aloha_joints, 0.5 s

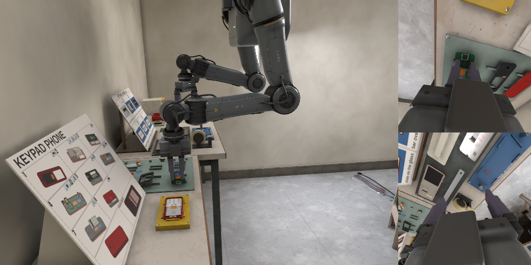R joints -21 11 -9 136 16 -114 42, 284 -242 975, 0 0 -100, -71 -71 0, 94. L joints -18 -2 6 110 9 -93 78, 323 292 835, -1 0 -100, 100 7 -1, 22. Torso joints 630. Base. Camera 265 1272 1213, -2 -97 -24, -100 3 -5
[-0.308, -0.028, 0.108, 1.918, 0.159, -1.620, 1.367, 0.24, -0.369, 0.184, -0.151, 2.371, 0.278, -1.990, 0.740, 1.00, 0.630, 0.000, 0.000, 0.000]

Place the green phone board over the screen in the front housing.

[-0.308, -0.022, 0.107, 1.949, 0.161, -1.653, 1.368, 0.24, -0.369, 0.184, -0.151, 2.370, 0.278, -1.990, 0.740, 1.00, 0.630, 0.000, 0.000, 0.000]
